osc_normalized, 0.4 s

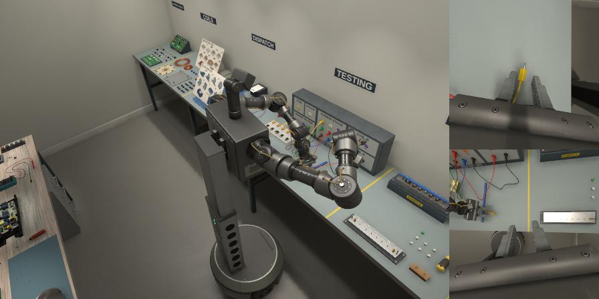R 435 -396 410, 38 20 -91, 34 -94 -6, 30. L 457 -94 54, -4 -44 -90, -100 9 1, 30. Base. Camera -438 -1116 1499, 26 70 -66, 89 -44 -12

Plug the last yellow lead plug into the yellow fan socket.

[0.000, 0.000, 0.000, 0.000, 0.000, 0.000, 0.46, 0.000, -0.014, -0.167, 0.015, -0.011, -0.034, 0.46, 0.000, 0.000, 0.000]
